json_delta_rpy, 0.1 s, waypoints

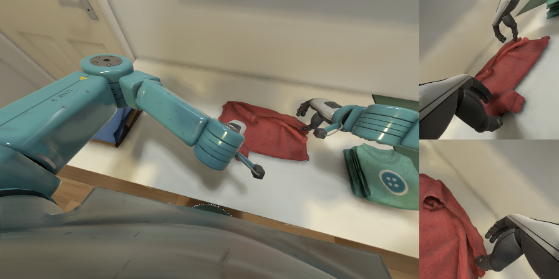R 532 -248 46, 16 3 -99, 97 17 16, 42, tips 15 18 125, 21 76 126, 4 75 125. L 385 -16 45, 1 0 -100, -98 21 -1, 42, tips 15 -18 124, 21 -75 125, 4 -75 125. Base. Head 12 62. Camera 179 14 452, 46 10 -88, 21 -98 0

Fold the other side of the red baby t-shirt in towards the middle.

{"right": {"position": {"x": 1.7, "y": -1.0, "z": -2.7}, "grip": 0.45, "index": {"index_x": -0.5, "index_y": 0.7, "index_z": -0.1}, "middle": {"middle_x": 0.2, "middle_y": -0.1, "middle_z": -0.5}}, "left": {"position": {"x": -3.2, "y": 0.4, "z": -3.0}, "rotation": {"roll": 0.1, "pitch": 0.1, "yaw": 0.0}, "thumb": {"thumb_x": 0.2, "thumb_y": 0.8, "thumb_z": 0.2}, "index": {"index_x": 0.0, "index_y": 0.1, "index_z": 0.0}, "middle": {"middle_x": 0.0, "middle_y": 0.1, "middle_z": 0.0}}, "base": {"forward": 0.1, "left": 0.4, "turn_left": 0.0}, "head": {"pan": -0.3, "tilt": -0.5}}
